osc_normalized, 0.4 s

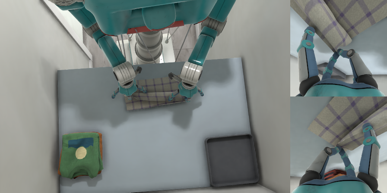R 319 -147 847, 26 -1 -96, 96 1 26, 0, tips 0 0 122, 76 0 122, 0 7 124, -76 0 122. L 374 108 861, 32 1 -95, -95 1 -32, 0, tips 0 3 122, 75 0 122, 0 -5 122, -76 0 122. Base. Camera 482 -100 1932, -13 2 -99, 16 99 0

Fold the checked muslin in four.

[-0.050, -0.002, -0.096, 0.002, 0.097, -0.004, 1.00, 0.000, 0.000, 0.000, 0.000, 0.000, 0.000, 0.000, 0.000, 0.000, 0.000, 0.000, 0.000, -0.104, -0.002, -0.153, 0.003, 0.158, -0.002, 1.00, 0.000, 0.000, 0.000, 0.000, 0.000, 0.000, 0.000, 0.000, 0.000, 0.000, 0.000, 0.000, 0.000, 0.000, 0.000]
